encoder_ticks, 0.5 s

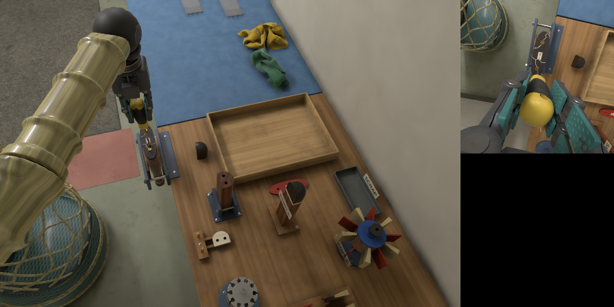R joints 115 29 81 110 111 86 -22, 626 22 311, 0 0 -100, 98 19 0, 31. Torso joints 643. Base. Camera 808 -522 983, 5 53 -85, 100 -2 5
3351,2378,2974,3305,3313,3029,1801,31,643,0,0,2048

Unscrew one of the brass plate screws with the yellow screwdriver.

3426,2363,2888,3308,3355,2961,2461,0,643,0,0,2048
